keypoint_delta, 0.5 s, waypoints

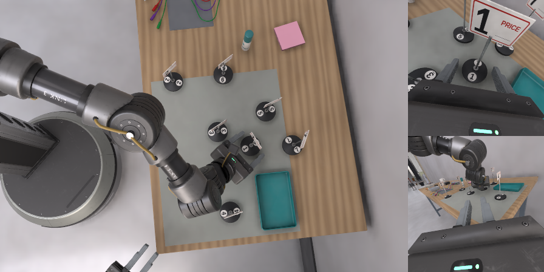R -140 929 -156, 63 0 78, 78 0 -63, 22. L 134 1015 129, 62 57 54, 66 0 -75, 76. Camera 1037, 0 99 15, 100 0 0

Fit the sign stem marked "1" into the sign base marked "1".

R499453499500502501500502501 L464456471501500497503500498
